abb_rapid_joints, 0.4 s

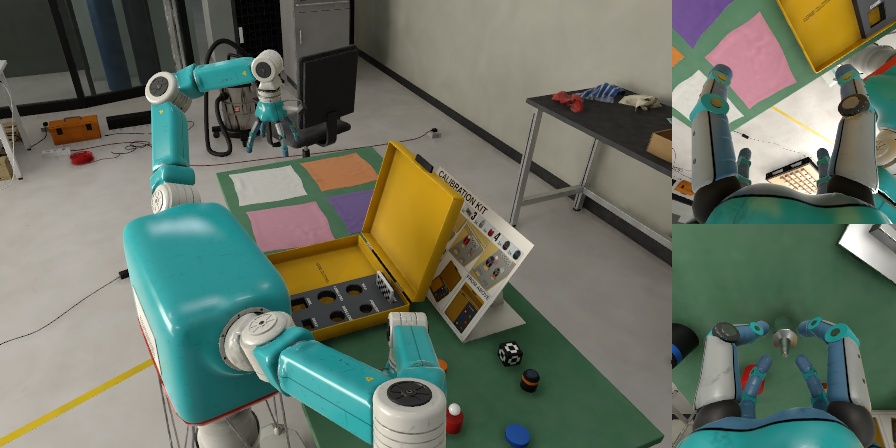R joints 107 102 -113 143 92 -68 23, 287 -357 53, 0 0 -100, 82 57 0, 46, tips 0 -30 123, 29 0 123, 0 29 122, -29 0 123. L joints 156 85 -118 104 -47 103 -48, 349 333 358, 0 0 -100, 0 -100 0, 126, tips 0 73 123, 73 0 123, 0 -73 123, -73 0 123. Torso joints 340. Base. Camera -163 -861 952, 42 71 -56, 86 -52 -1
T_ROB_R: MoveAbsJ [106.8,102.1,-112.7,143.1,92.1,-68.4,22.6], vmax, fine, tool0;
T_ROB_R: g_MoveTo 46.1;
T_ROB_R: Set_thumb [0.0,-30.2,122.5];
T_ROB_R: Set_index [29.3,0.0,122.8];
T_ROB_R: Set_middle [0.0,29.2,122.5];
T_ROB_R: Set_ring [-29.4,0.0,122.6];
T_ROB_L: MoveAbsJ [156.1,85.3,-118.3,103.9,-47.2,103.0,-48.0], vmax, fine, tool0;
T_ROB_L: g_MoveTo 126.1;
T_ROB_L: Set_thumb [0.0,72.7,123.1];
T_ROB_L: Set_index [72.8,0.0,123.1];
T_ROB_L: Set_middle [0.0,-72.8,123.1];
T_ROB_L: Set_ring [-72.8,0.0,123.1];
Set_torso [340.4];
Set_base [0.0,0.0,0.0];

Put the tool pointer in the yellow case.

T_ROB_R: MoveAbsJ [107.5,100.1,-118.4,143.0,87.8,-64.6,24.5], vmax, fine, tool0;
T_ROB_R: g_MoveTo 34.6;
T_ROB_R: Set_thumb [0.0,-25.8,122.4];
T_ROB_R: Set_index [24.0,0.0,121.8];
T_ROB_R: Set_middle [0.0,24.5,121.6];
T_ROB_R: Set_ring [-24.7,0.0,121.6];
